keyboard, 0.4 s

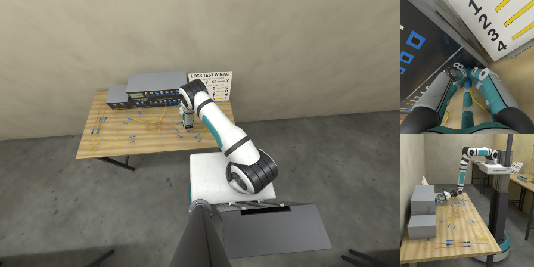R -130 897 683, -20 32 93, -8 94 -34, 9, tips 0 -9 147, 10 2 146, 7 14 149, -6 11 148, -8 -1 146. Base. Camera 950, 0 91 41, 100 0 0

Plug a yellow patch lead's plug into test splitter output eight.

> d1 f2 s4 x9 thumb 0 4 -4 index -1 2 0
